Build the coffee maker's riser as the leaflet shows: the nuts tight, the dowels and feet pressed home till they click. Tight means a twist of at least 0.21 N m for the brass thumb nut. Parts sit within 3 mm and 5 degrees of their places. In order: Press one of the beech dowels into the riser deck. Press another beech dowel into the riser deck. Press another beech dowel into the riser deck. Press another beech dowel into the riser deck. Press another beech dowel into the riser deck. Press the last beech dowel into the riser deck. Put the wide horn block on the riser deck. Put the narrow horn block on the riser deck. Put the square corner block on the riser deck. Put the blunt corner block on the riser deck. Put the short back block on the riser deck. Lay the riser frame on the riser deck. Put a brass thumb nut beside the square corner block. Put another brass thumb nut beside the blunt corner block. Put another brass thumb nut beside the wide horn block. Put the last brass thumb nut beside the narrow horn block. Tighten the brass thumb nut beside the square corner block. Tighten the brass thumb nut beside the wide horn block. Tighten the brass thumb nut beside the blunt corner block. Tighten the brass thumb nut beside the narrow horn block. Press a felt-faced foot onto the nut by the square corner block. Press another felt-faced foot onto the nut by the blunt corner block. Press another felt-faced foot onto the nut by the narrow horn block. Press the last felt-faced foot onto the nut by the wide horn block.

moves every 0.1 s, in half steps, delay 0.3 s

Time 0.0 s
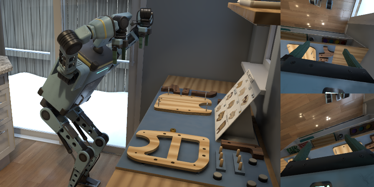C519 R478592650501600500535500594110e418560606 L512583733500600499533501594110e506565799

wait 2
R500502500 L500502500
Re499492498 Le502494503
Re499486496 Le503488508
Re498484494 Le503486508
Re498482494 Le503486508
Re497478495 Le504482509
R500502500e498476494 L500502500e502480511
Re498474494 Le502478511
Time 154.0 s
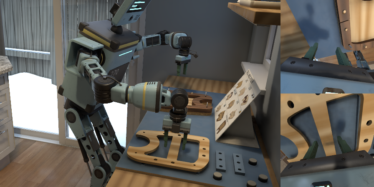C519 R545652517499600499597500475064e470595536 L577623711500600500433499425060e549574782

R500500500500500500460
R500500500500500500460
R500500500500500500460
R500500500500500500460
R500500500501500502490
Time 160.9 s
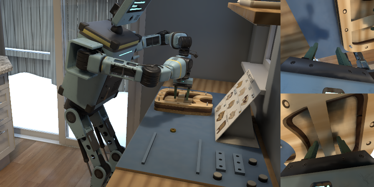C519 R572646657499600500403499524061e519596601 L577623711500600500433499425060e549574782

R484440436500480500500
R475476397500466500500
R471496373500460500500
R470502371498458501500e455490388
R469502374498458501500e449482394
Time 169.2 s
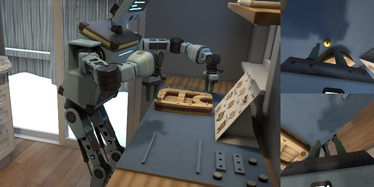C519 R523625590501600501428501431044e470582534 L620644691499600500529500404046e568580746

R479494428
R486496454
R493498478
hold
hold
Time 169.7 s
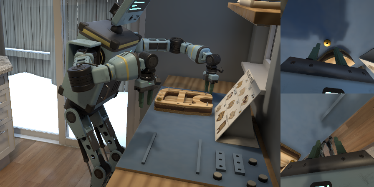C519 R514623562500600501428500431044e446582528 L620645691499600500529500404046e568580746

hold
hold
L500520500
L498540501
L498548501
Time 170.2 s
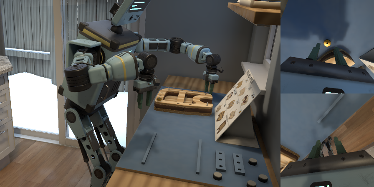C519 R513623559500600500428500431044e444582528 L620645691499600500529500404046e568580746

L500540500499500498500
L499526498
hold
hold
L500500500500500500460
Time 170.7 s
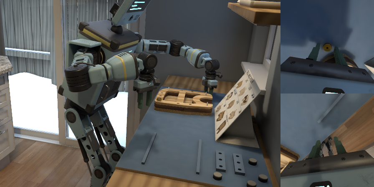C519 R513623559500600500428500431044e444582528 L620654691500600500529500404046e568584746

L500500500500500500460
L500500500500500500461
hold
hold
hold
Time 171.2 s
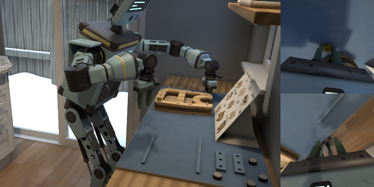C519 R513623559500600500428500431044e444582528 L620655691500600500529500404027e568585745

L500484500
L500464500
L498432501e500466507
L491408501e498452511
L458406499e489450531
L421422497
R500500500 L394452499
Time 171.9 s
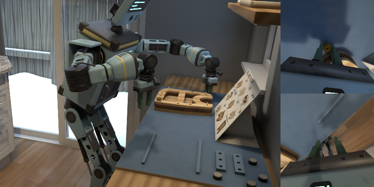C519 R513623559500600500428500431044e444582528 L620647691500600500529500404027e568581747

L377478500
L369490498e478490550
L369492498501498502500e482490538
Re497494499 L368492496e486490529
L369492498e489490519
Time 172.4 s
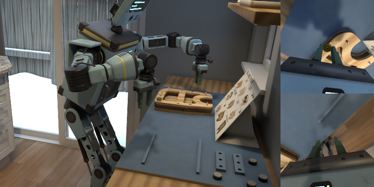C519 R513623559500600500428500431044e444582528 L598630690500600500529499404027e563573759

L378490497
L392498497
L428508497
L466518499
L489516498
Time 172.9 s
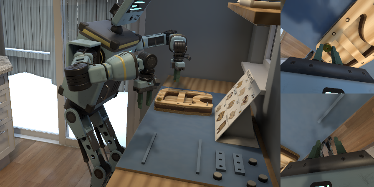C519 R513623559500600500428500431044e444581528 L563627690500600500530500405027e560570766

L497506499
hold
hold
L508514502499500498500
L517528503
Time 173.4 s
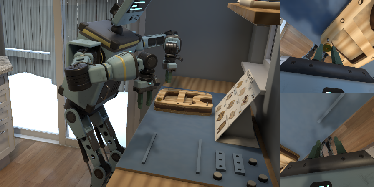C519 R513623559500600500428500431044e444581528 L553630689500600500530500405027e560571765

L514538503
L506538501498500501500
L500536500
L500530500e501508502
L500518500
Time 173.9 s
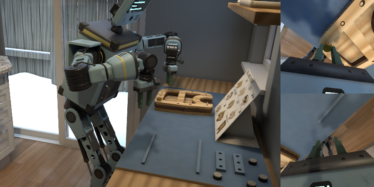C519 R513623559500600500428500431044e444581528 L555635690500600500530500405027e560573766

hold
hold
L499502498500500500517
hold
L500500500
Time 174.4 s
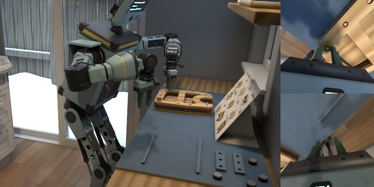C519 R513623559500600500428500431044e444582528 L556640690500600499530499405027e560575766

L500496500
L500484500
L506470501500496500500
L529454505498482504500
L556450508496462508503
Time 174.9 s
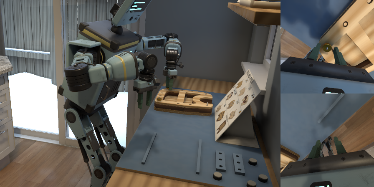C519 R513623559500600500428500431044e444582528 L555640690500600499530499405044e560575766

L588468514493440512500
L614490516491426516500e491504516
L624502516487420516500e493506512
L626502517484418513500e497510507
L628502516482418509500e499510503
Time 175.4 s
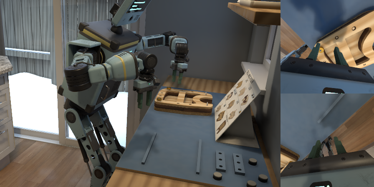C519 R513623559500600500428500431044e444582528 L570630692494600494561499421047e558573770

L630500515482418505500
L633500515481418503500
L633502515481418501500
L635500516481418496500e513504477
L635502516481418493500e516502470
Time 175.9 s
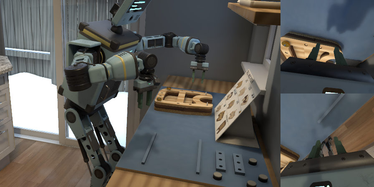C519 R513622559500600500428500431044e444581528 L605630697496596473599500486047e558575771

L636512513482422491500e521508460
L629528506486428490500
L605548492490448492500
L576564481493470493500
L546560479498486494500
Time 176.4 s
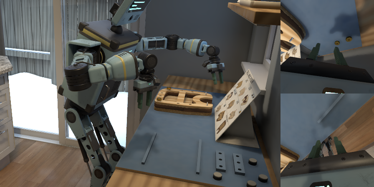C519 R513623559500600500428500431044e444581528 L641632702525590464582501557047e562578763

L522540483
L507518488
L501506494
L499502498500500500500
hold
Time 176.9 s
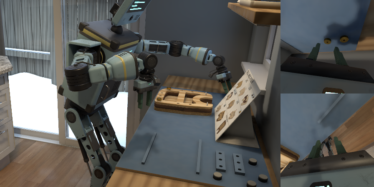C519 R513623559500600500428500431044e444581528 L657645699535587467568500573047e567586748

L499502498
L502508496
L506518494
L509532489
L514538488
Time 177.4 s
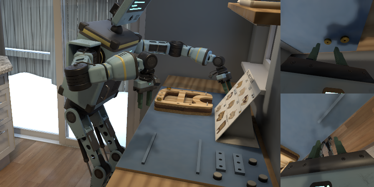C519 R513623559500600500428500431044e444581528 L657645698536587467568500573047e567586747

L511534488
L507522493500500500500
L503512498
hold
hold
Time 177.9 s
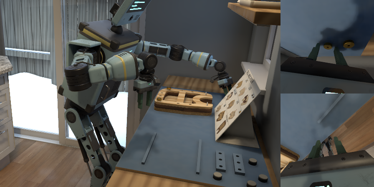C519 R513623559500600500428500431044e444581528 L659653696535587467569500573047e568591740

L502502499500500500460
L502502499500500500460
L501502497498500501460
hold
hold
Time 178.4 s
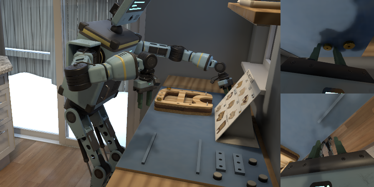C519 R513623559500600500428500431044e444581528 L660654696536587467568500573034e569592739

hold
hold
L498488501
L498468504
L487436516e496454548
L469414525
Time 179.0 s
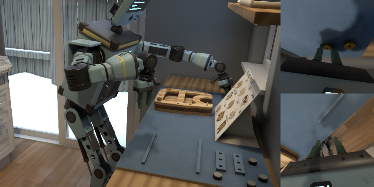C519 R513623559500600500428500431044e444581528 L660654695535587466568500573025e569592738

L447410518
L430418499
L415442465
L405466436
L401484419502500499500e493472512
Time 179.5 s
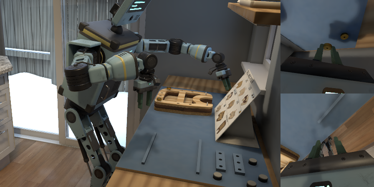C519 R513622559500600500428500431044e444581528 L653637699536587466568501573025e566581753

L400486418e499474498
L405486422e500476493
L416490431498500501500
L441502450
L471518474
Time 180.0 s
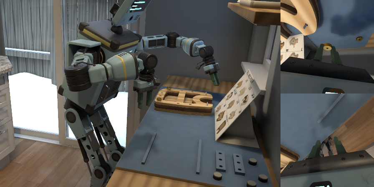C519 R513623559500600500428500431044e444581528 L628628682536587467568500573025e562573761

L490518492
hold
L500500500
hold
L500500500
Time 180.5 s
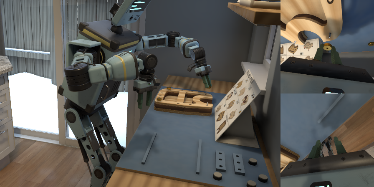C519 R513623559500600500428500431044e444581528 L615629671536587466568500573025e563572759

L494510506
L489524512
L489534512501500502500
L494540506
L500538500
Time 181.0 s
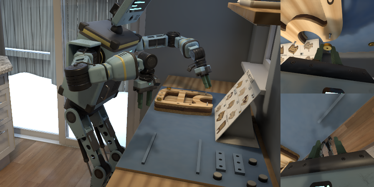C519 R513623559500600500428500431044e444581528 L614630672536587466568500573025e563572759

L500534500
L500520500
hold
hold
hold
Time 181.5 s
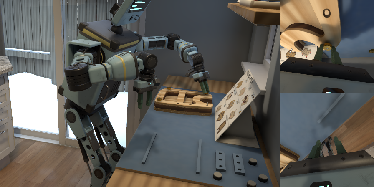C519 R513623559500600500428500431044e444581528 L613639673535587467568500573025e563576760

L497502499500500500519
L498500501e501492497
hold
L502494499
L500484500
L504468502500498500500
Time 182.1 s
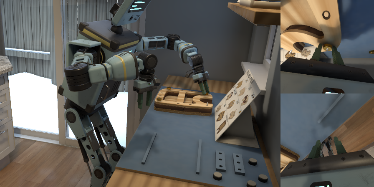C519 R513623559500600500428500431044e444581528 L613640673535588467568500573041e563576760

L522454522500486500500
L545450542500474500500
L571468568500460500503
L589492587500448500500e496494508
L597504596500444500500e500498500
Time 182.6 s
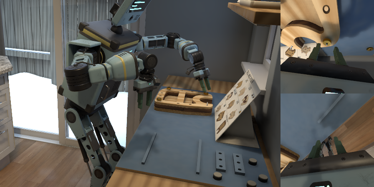C519 R513623559500600500428500431044e444581528 L615634675537587468565500576044e563573761

L598504593502444499500e505502489
L596516590502448499500e514508474
L595530581502452499500
L584552557500466500500
L570568533500480500500
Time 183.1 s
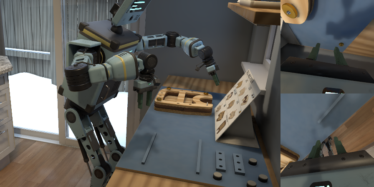C519 R513623559500600500428500431044e444582528 L637630698547588488525501597047e562572762

L548558514502490499500
L524540503
L509520499
hold
hold
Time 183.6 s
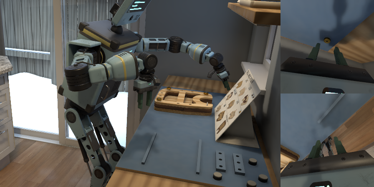C519 R513623559500600500428500431044e444581528 L658643712548588502497500600047e567580750

L509516496
L518534498
L521542496
L521538498497500499500
L512524499
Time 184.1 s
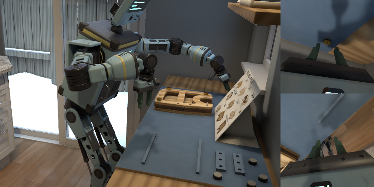C519 R513622559500600500428500431044e444581528 L660646712548587502497499600047e568583747

hold
L500502500500500500460
L502502499500500500460
L501502497500500500460
L501502497500500500473
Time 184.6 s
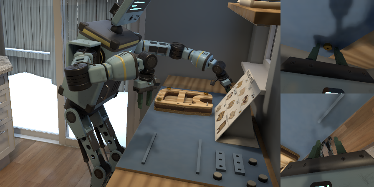C519 R513623559500600500428500431044e444581528 L663654711549587501497501600047e569588741

hold
hold
L500486500
L496464498e499474513
L478432500e495450539
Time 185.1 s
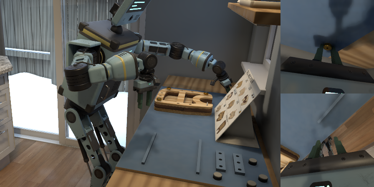C519 R513623559500600500428500431044e444581528 L664654711549587502497500600025e569588741

L455412497e488438558
L437408474
L427418445
L426450414
L431476392e507474467
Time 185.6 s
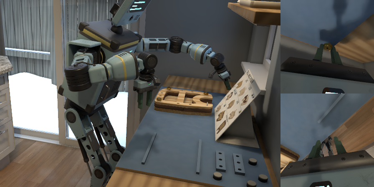C519 R513622559500600500428500431044e444581528 L657639710549587501497500600025e567579749

L433492381e512480446
L436492382e511482437
L434492383
L434490383
L434496383500500500500
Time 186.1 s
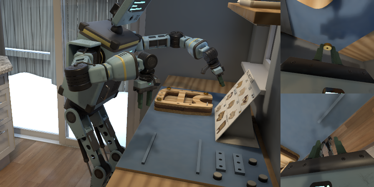C519 R513623559500600500428500431044e444582528 L638629684548587501497500600025e567570746

L434494383e501492408
L434492383e495490405
L435492384e488492402
L440492391e484496403
L447496406e481502417
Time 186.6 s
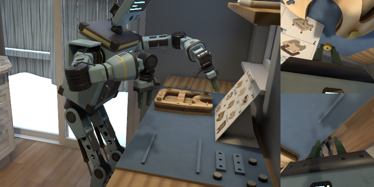C519 R513623559500600500428500431044e444581528 L621627652549587502496500600025e569568725

L466508438e486508442
L482518469
L494516492
hold
hold
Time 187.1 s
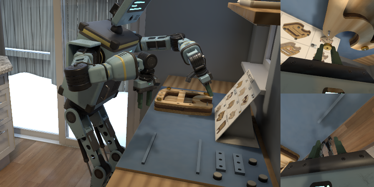C519 R513623559500600500428500431044e444581528 L608627628549587502496500600025e565567702

hold
L491514501
L484528501
L487538502
L496540501
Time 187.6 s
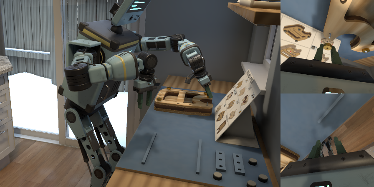C519 R513623559500600500428500431044e444581528 L607629628549587501496501600025e565569701

L500538500
L499530498
L497518499
hold
hold
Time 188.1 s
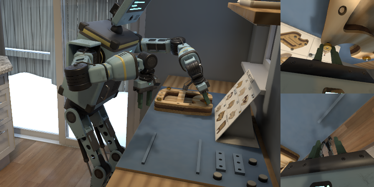C519 R513623559500600500428500431044e444581528 L606639628549587502496500600025e565573701

hold
R503500508500486500492 L497502499500500500519
R505502518500468500500 L497500499
R509502532500440500500
R514502546500414500500 L500494500
R519504557500396500500e548500507 L500484500
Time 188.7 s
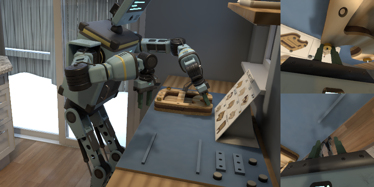C519 R513623559500600500431500428040e444581528 L605640628549587502496500600031e565574700

R519506562500388500500e552500509 L501470504499496503492e498478501
R518504563500384500500e553502511 L504456524500476507500
R519504562502382499500e555504514 L509448549497452514500
R520504563502382499500e557506517 L514466575493426522500
R520504563500384500500e559504521 L516486593489404527500
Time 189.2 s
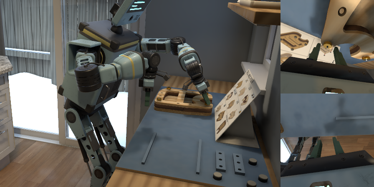C519 R517624572500600500505500400036e455582530 L605636628548587502495500600043e565572701

R520504563500384500500e560504525 L515498598483396525500
R520504563500382500500e561506527 L515500598479394523500
R520504563500382500500e560506530 L517496594475396517500
R518506563501384502500e557506532 L518496589472398512500
R519502562500384500500e554502534 L517492580473404506500
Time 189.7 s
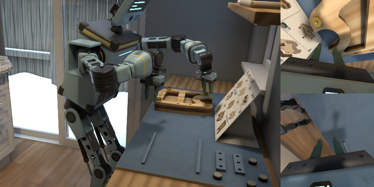C519 R523625590500600500591500459036e471583535 L608629648521596519430501572036e567570708

R519506562500382500500e556504537 L513498570478418503500
R520506563501382502500e555506540 L505510544486448500500
R520504563501384502500e552504542 L499518520494478499500
R519502562502382499500 L498514504
R519506562502382499500
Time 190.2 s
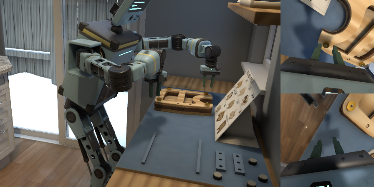C519 R528626607500600499577500564036e487584544 L612628672500600503401500489036e569572733

R520504563500382500500
R519504562500384500500 L500498500500500500500
R517504558502392499500
R515506552502404499500
R510514534500434500500
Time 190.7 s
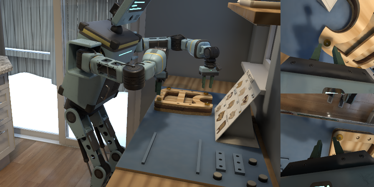C519 R534627624500600500478500598036e501586557 L612631674500600500402500479036e569574737

R507522517500466500500
hold
R500504500
R500500500500500500500
hold
